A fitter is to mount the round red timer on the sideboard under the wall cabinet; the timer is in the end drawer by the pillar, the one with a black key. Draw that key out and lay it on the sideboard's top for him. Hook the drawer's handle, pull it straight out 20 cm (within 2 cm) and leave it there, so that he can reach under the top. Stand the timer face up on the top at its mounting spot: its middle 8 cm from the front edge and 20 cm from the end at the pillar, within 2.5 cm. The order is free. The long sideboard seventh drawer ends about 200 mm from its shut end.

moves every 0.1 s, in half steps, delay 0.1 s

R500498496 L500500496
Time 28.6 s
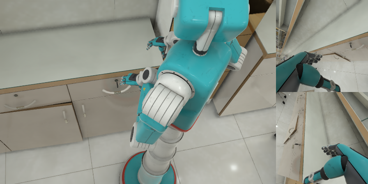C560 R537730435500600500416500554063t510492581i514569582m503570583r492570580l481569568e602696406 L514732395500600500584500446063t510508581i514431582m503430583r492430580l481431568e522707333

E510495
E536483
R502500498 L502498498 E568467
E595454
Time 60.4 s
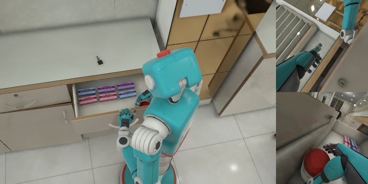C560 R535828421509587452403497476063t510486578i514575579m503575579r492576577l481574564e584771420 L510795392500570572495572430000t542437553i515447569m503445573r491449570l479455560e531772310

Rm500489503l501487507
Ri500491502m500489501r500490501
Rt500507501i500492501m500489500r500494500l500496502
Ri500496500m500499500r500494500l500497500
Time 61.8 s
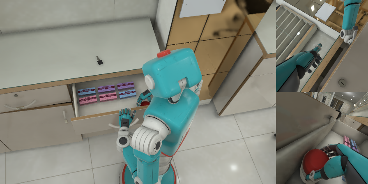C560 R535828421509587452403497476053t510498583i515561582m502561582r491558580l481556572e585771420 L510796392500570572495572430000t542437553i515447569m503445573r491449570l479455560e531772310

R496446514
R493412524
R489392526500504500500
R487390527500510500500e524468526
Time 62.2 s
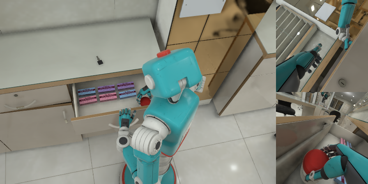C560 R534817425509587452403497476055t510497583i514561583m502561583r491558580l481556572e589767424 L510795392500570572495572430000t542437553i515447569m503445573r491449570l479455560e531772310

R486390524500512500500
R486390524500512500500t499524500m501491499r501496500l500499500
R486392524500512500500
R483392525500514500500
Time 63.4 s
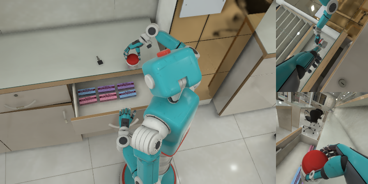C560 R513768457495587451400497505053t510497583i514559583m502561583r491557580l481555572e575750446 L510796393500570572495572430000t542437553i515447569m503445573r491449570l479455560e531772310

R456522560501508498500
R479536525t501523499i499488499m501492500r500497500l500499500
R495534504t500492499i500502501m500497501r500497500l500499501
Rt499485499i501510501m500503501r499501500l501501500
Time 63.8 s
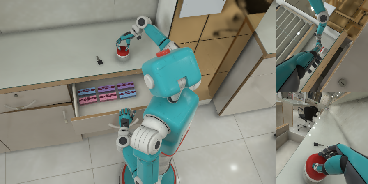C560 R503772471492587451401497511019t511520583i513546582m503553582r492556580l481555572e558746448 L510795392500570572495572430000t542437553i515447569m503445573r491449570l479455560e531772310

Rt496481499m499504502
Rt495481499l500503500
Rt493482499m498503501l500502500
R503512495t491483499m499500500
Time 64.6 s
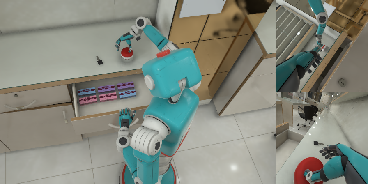C560 R503773471493587451401498511049t514497580i514556583m502557583r491556580l482557572e556746448 L510796392500570572495572430000t542437553i515447569m503445573r491449570l479455560e531772310

Rt490504500
Rt491507500
Rt491509499
Rt492509499
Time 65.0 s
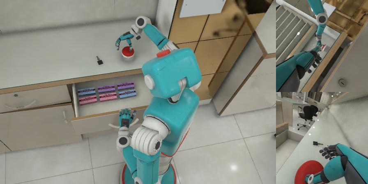C560 R503773472493587452401498511050t510496581i514556583m502557583r491556580l482557572e556745448 L510795392500570572495572430000t542437553i515447569m503445573r491449570l479455560e531772310

Rt492507499
Rt492506499
Rt492500500i500505500m501504500r500505500l500504499
R500498496t492488498i500515498m501516498r501514499l500513495
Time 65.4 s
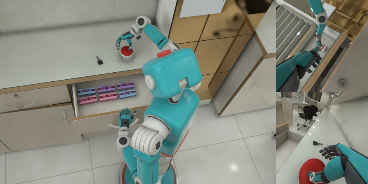C560 R503773472493587452401498511044t509503581i514556583m502557583r491556580l482557572e556745448 L510795392500570572495572430000t542437553i515447569m503445573r491449570l479455560e531772310

R501488494t493479494i500519495m500518496r501516497l500515493
R507486495t495478492m500515496r500515496
R517486494t505490496
R524492495503500502500t506499501l500503498
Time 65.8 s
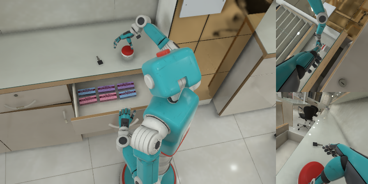C560 R503771472493587452401498511063t502485577i514574579m503574580r492572578l482571566e557745448 L510796393500570572495572430000t542437553i515447569m503445573r491449570l479455560e531772310

R525498496t506503502l500503498
R521504496
R515510495502500501500t503501500
R509522496t502501500
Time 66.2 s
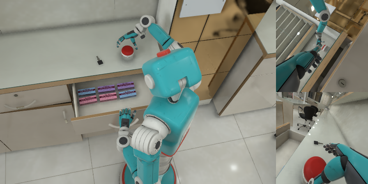C560 R508770472492588453401497511063t508484577i514576578m503576579r491577576l482575563e563746448 L510795393500570572495572430000t542437553i515447569m503445573r491449570l479455560e531772310

R505532496
R500534496
R500528496
R502516497
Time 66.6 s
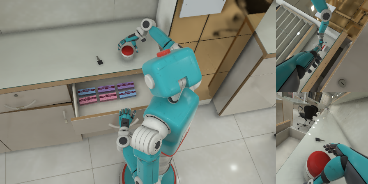C560 R509777471491588453401496511063t510485578i514576578m503576579r491577576l482575563e563749447 L510795393500570572495572430000t542437553i515447569m503445573r491449570l479455560e531772310

R502506497
hold
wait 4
R500496496
hold
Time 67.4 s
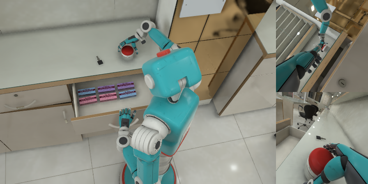C560 R509779471492588453401496511063t510485578i514576578m503576579r491577576l482575563e563749447 L510795393500570572495572430000t542437553i515447569m503445573r491449570l479455560e531772310

hold
R497498501t500502501i500497502m500496502r500498502l500496503
R494496506t500512505i499489505m500488504r500490504l500486508
R495496504m500488503r500489504
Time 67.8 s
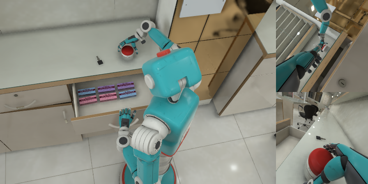C560 R509779472492588453401496511063t510486578i514576578m503576580r491577576l482574564e562749447 L510795393500570572495572430000t542437553i515447569m503445573r491449570l479455560e531772310

Rt500509503i500489502m500489501r500489502
Rt500502500i500489500m500489500r500487501l500496502
Rt500501500i500498500m500499500r500494500l500499501
Rt500512502i500497502m500499501
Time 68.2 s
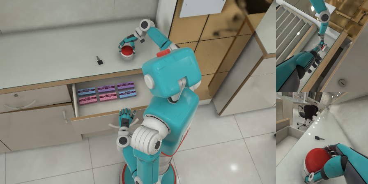C560 R508779473492588453401496511058t510495582i514562582m503563582r492562580l482561571e560748447 L510795393500570572495572430000t542437553i515447569m503445573r491449570l479455560e531772310

Rt501525502i500494502m500499501
Rt501523501i500488501m500497500
Rt501521501i499483499m500490499r501494500l500497501
Rm500489499
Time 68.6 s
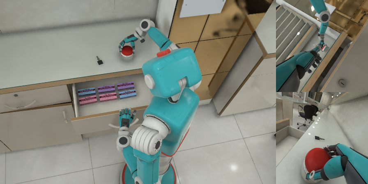C560 R508778473492588453401496511055t510500583i514563583m503564583r491561580l482561571e560748447 L510795393500570572495572430000t542437553i515447569m503445573r491449570l479455560e531772310

R500492496i499485499
R499486495t500524501i500487500m500492500r500495500
R493484491m501494500
R485488489
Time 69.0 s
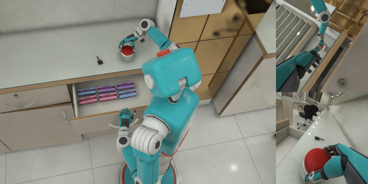C560 R508777473492588453401496511056t510496582i514561583m502562583r492559580l482558572e561748447 L510795393500570572495572430000t542437553i515447569m503445573r491449570l479455560e531772310

R482496487
R482504487
R489508491
R498508496
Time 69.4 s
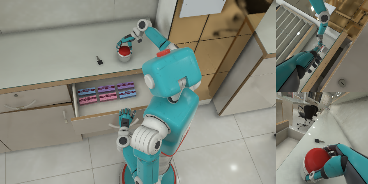C560 R504777471492588453401496511056t510497582i514562583m503563583r491559580l482558572e559748447 L510795393500570572495572430000t542437553i515447569m503445573r491449570l479455560e531772310

R502504497
hold
hold
hold
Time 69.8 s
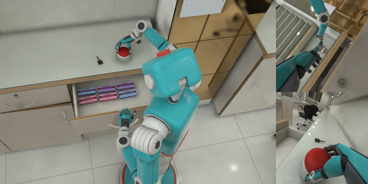C560 R504778471492588453401496511056t510497582i514562583m503563583r491559580l482558572e558749447 L510795393500570572495572430000t542437553i515447569m503445573r491449570l479455560e531772310

Rt500524501i499484500m500492499
hold
R500500496
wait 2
Rt500518502i499488500m500494500r501496500
Rt500506501i500496500m500498500r500499500
Rt500499499i500501500m500501500r500501500l500501500
Rt500497498i500503500m500503500r500503500l500503499
Rt499495497i500503500m500505500r500505500l500505498
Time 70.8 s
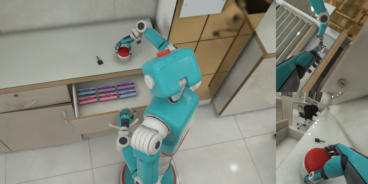C560 R504779471492588453401496511059t511495582i514563583m503564582r491560580l482558572e558749447 L510796393500570572495572430000t542437553i515447569m503445573r491449570l479455560e531772310

Rt500487493i500515494m500515495r500518495l500515492
Rt498490496i500513494m500513495
Rt500495498m500509496
Rr501504498
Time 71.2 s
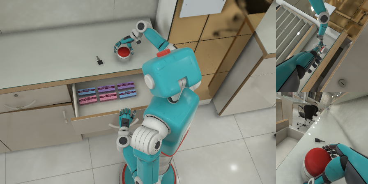C560 R504779471492588453401496511063t510485577i514575579m503576579r491575577l482570567e558749446 L510795393500570572495572430000t542437553i515447569m503445573r491449570l479455560e531772310

Rt501500500l500503497
L499498497
L491494492
R502494497l499503498 L483486485
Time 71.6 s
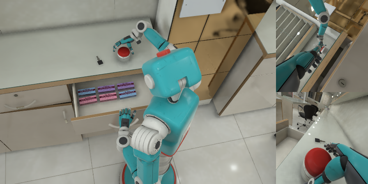C560 R504779471492588453401496511063t510484577i514578577m503579578r492579575l482574564e558749446 L510795393500570572495572430000t542437553i515447569m503445573r491449570l479455560e531772310

R502476497 L471478478
R503454495 L462474473
R506442490 L460472470
R516440484 L460470470
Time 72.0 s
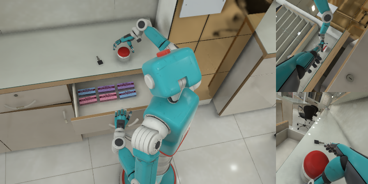C560 R504774471492588453401496511063t510484577i514578577m503579578r492579575l481577561e559748447 L504791389500570572495572430000t542437553i515447569m503445573r491449570l479455560e527770307

R543448467l500499500 L459470471
R569456445 L461470472
R583462433 L470476476
R579466433 L478482482
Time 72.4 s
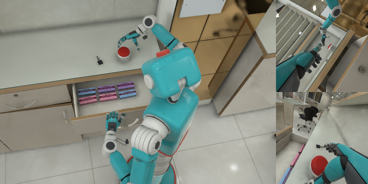C560 R512763465491588454401496511063t510484577i514578577m503579578r492579575l481576562e572747448 L495785383500570572495572430000t542437553i515447569m503445573r491449570l479455560e522767303

R550480455 L487490490
R518492481
hold
hold
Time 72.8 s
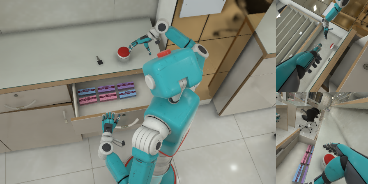C560 R522759455492588454401496511063t510484577i514578577m503579578r492579575l481576561e586745445 L492783381500570572495572430000t542437553i515447569m503445573r491449570l479455560e520766302

hold
hold
L500500496
L501500494
hold
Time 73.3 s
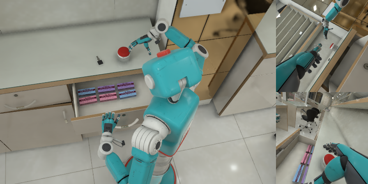C560 R522759455492588453401496511063t510484577i514578577m503579578r492579575l481576561e586745445 L492783381500570572495572430000t542437553i515447569m503445573r491449570l479455560e520766301

hold
hold
hold
hold
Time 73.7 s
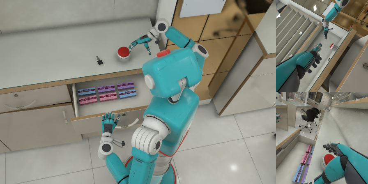C560 R522759455492588453401496511063t510484577i514578577m503579578r492579575l481576561e586745445 L492783380500570572495572430000t542437553i515447569m503445573r491449570l479455560e520766301

hold
hold
hold
hold
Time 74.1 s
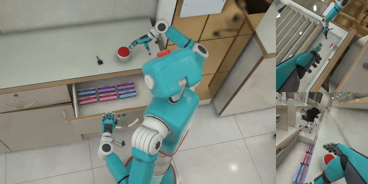C560 R522759455492588453401496511063t510484577i514578577m503579578r492579575l481576561e586745445 L492783380500570572495572430000t542437553i515447569m503445573r491449570l479455560e520766301

hold
hold
hold
hold
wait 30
done
